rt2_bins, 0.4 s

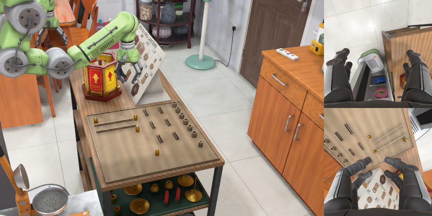R 468 -208 241, 4 0 -100, -72 69 -3, 30, tips 19 -23 147, 18 23 147, -18 23 146, -18 -23 146. L 373 467 169, 0 0 -100, 89 -46 0, 126, tips 18 74 147, 18 -74 147, -18 -74 147, -18 74 147. Base. Camera -231 -1422 1028, 49 67 -56, 82 -56 4

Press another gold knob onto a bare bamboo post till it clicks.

0 122 58 95 126 130 144 194 128 128 128 128 128 128 128 128 128 128 128 128 128 128 128 128 128 128 0 128 128 128 128 128 128 128 128 128 128 128 128 128 128 128
